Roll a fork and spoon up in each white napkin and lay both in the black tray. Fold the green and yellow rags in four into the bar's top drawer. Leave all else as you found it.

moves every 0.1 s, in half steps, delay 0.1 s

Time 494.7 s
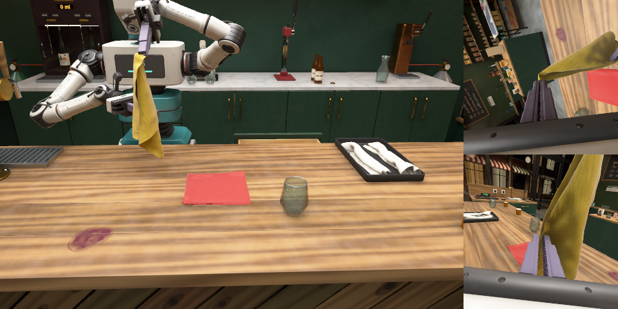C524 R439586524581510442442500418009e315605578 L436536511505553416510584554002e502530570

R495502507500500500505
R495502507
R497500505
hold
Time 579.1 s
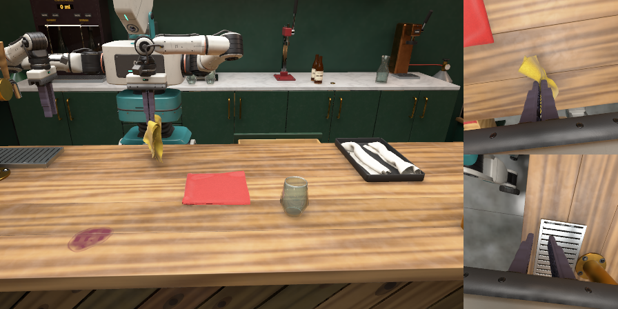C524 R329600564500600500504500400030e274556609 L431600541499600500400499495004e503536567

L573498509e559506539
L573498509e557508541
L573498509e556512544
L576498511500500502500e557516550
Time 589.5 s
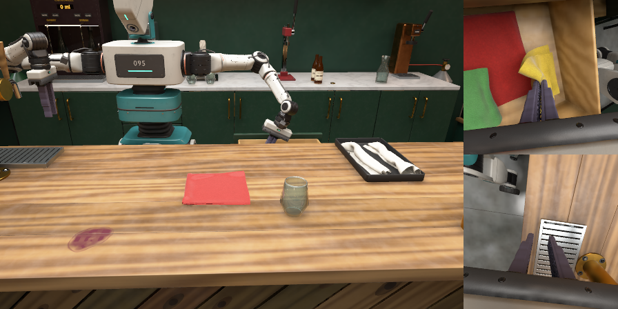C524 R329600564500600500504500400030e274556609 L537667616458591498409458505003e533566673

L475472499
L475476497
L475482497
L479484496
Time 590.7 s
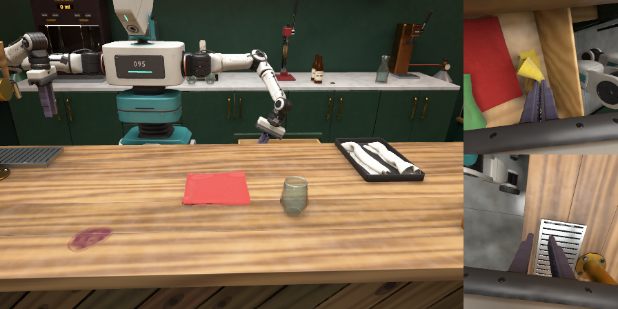C524 R329600564500600500504500400030e274557608 L529665616456590498410456505003e532565674

L518524500501498504500
L512514500e503512493
Le498510500
hold
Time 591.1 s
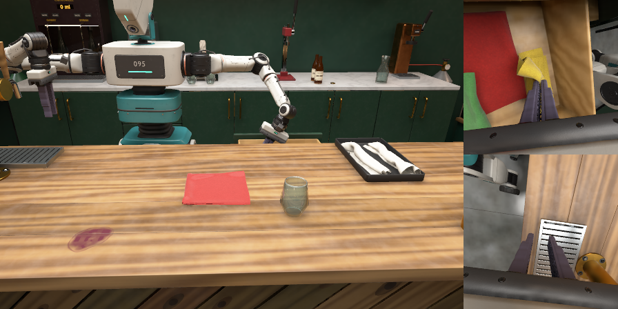C524 R329600564500600500504500400030e274557609 L533670616453588498412453503003e534568671

hold
hold
hold
hold
L510508500500498502500
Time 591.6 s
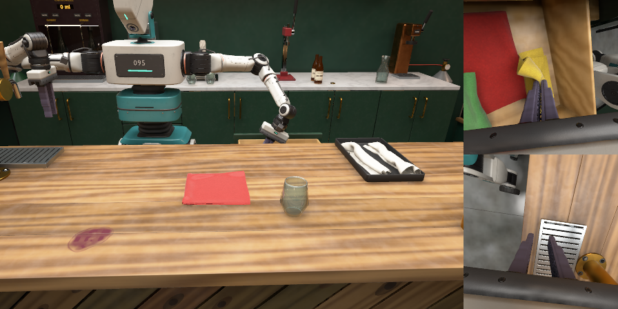C524 R329600564500600500504500400030e274556609 L533670616453588498412453503003e534568671

L520516500501498504500
L522518499501498506500
L520516500501496504500
L518516500501496504500
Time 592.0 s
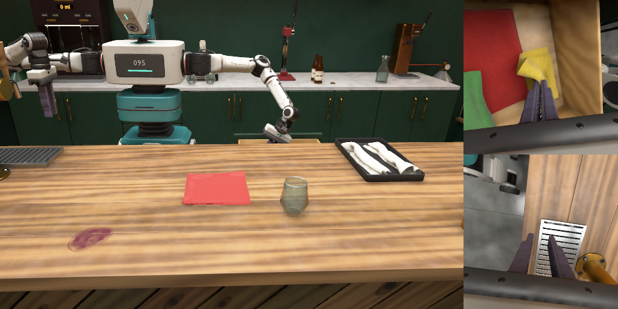C524 R329600564500600500504500400030e274556609 L536673616451587498413451502003e536570668

L518514500501498504500
L520514500500498502500
L518512500502498502500
L516512501502498502500
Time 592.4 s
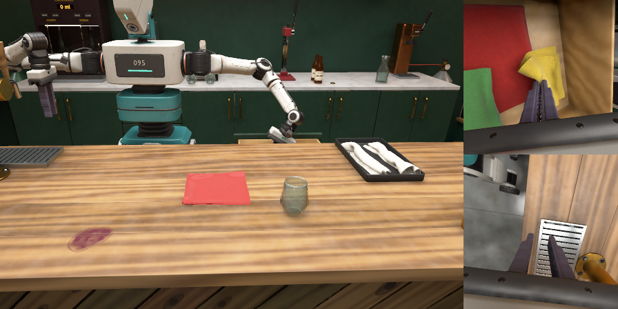C524 R329600564500600500504500400030e274556609 L540676616448586497414448499003e537573664

L516512501
L516510501500498502500
L515508501502496502500
L508506500
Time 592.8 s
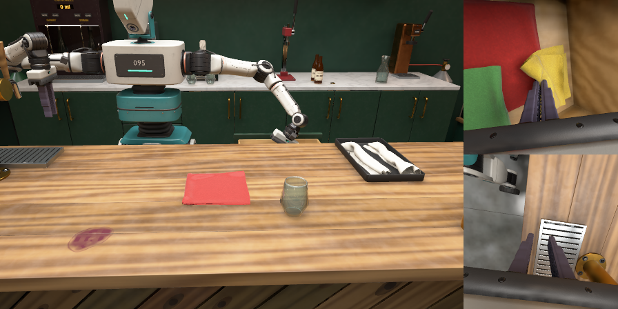C524 R329600564500600500504500400030e274556609 L544678616447585497415447497003e538575660

hold
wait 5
L500500500500500500519
hold
hold
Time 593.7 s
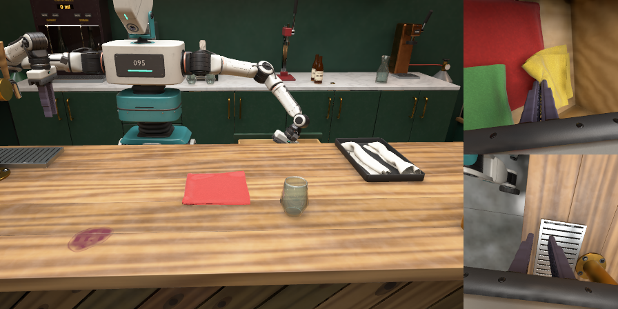C524 R329600564500600500504500400030e274556609 L545679616447585497415447496003e539575659

hold
hold
hold
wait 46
L509498502500500498500
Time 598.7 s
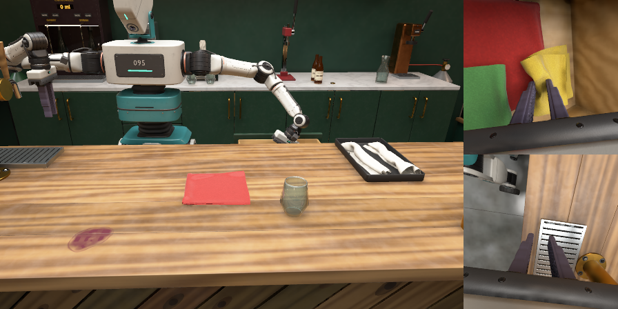C524 R329600564500600500504500400030e274556609 L545679616447585497415447496022e539575659

L517498503
L521498502501500496500
L520494500501500494500
L521490502501500494500
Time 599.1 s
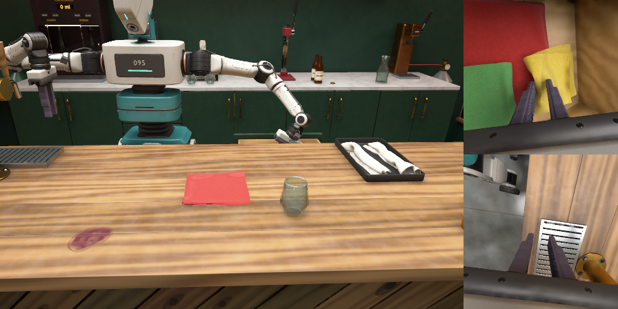C524 R329600564500600500504500400030e274556609 L549679616450586498414449496022e539575659

L523488501500500492500
L521486502500502492500
L516480501500500492500
L511472502500500490500
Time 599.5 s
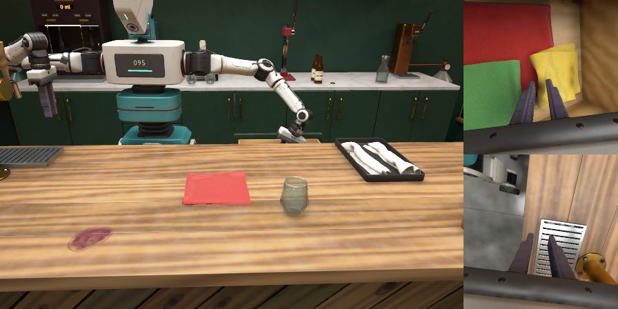C524 R329600564500600500504500400030e274556609 L553675617455589498411454496022e539573660

L505464503502500487503
L505458503501500485500
L505450503501500485500
L506442507502500487500
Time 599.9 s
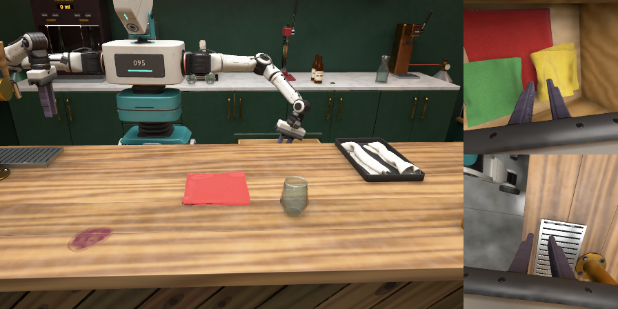C524 R329600564500600500504500400030e274556609 L555667617464593498407464496025e537567666

L508438509500500488500
L510438508500500488500
L512438510502500487500
L511440512502500489500e481484526
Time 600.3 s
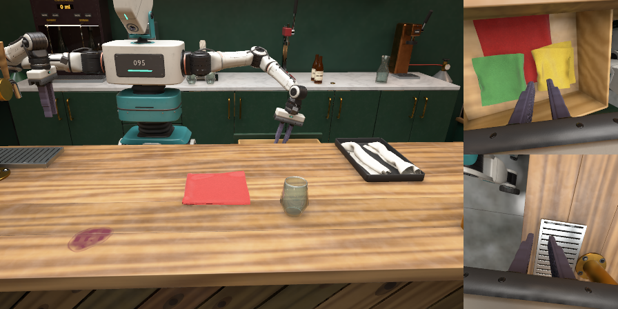C524 R329600564500600500504500400030e274556609 L557653619474597499403474496025e533560674

L509444514500500492500e481484524
L509450516500500492500e484484520
L509456516501500494500
L506476511499500496500
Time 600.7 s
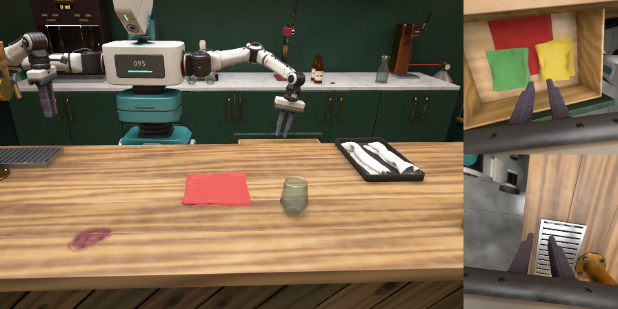C524 R329600564500600500504500400030e274556609 L559641622482598499402482495025e528556680

L503494504
L500500500
hold
L501500504500500502491
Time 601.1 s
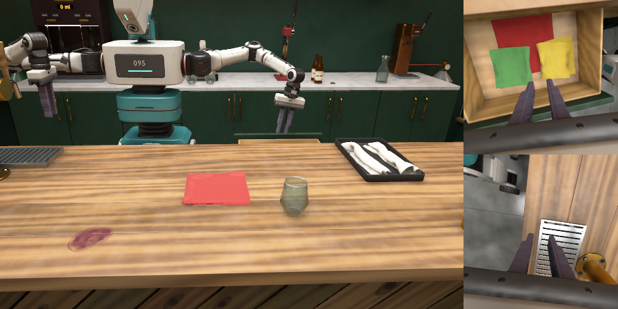C524 R329600564500600500504500400030e274556609 L560639623483599499402483496025e527555682

L502502518501500504500
L501504533500500508484
L502502540500500510500
L503502542500500508492
